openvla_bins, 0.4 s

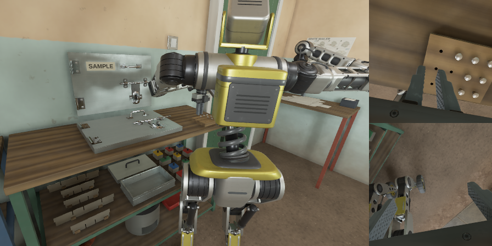R 534 -149 913, -6 93 36, 100 5 4, 110. L 93 -65 1128, -7 93 36, 77 -18 61, 18. Base. Camera 415, 6 -93 -36

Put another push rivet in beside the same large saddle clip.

128 128 128 128 128 128 255 182 138 144 128 128 128 42 128 128 128
